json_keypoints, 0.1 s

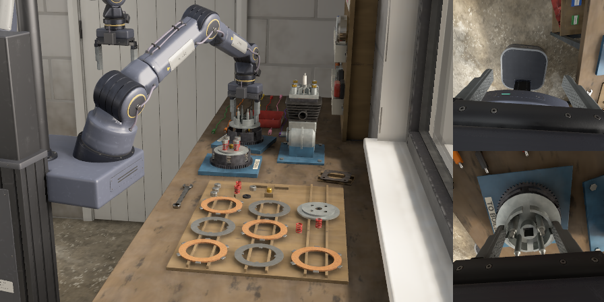R 614 -373 97, 0 0 -100, -7 -100 0, 73. L 377 -20 292, 0 0 -100, 0 -100 0, 110. Base. Camera -1390 -1011 668, 90 31 -31, 33 -94 0
{"right": {"points": [613.9, -373.2, 217.4, 617.5, -326.9, 97.4, 611.1, -419.4, 97.3]}, "left": {"points": [377.3, -20.4, 411.5, 377.1, -85.2, 291.4, 377.1, 44.8, 291.6]}, "base": [0.0, 0.0, 0.000]}

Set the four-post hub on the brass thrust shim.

{"right": {"points": [614.8, -373.2, 212.0, 618.0, -331.7, 92.0, 612.3, -414.3, 91.9]}, "left": {"points": [377.0, -20.2, 411.5, 376.9, -85.1, 291.5, 376.9, 44.9, 291.6]}, "base": [0.0, -0.1, 0.000]}
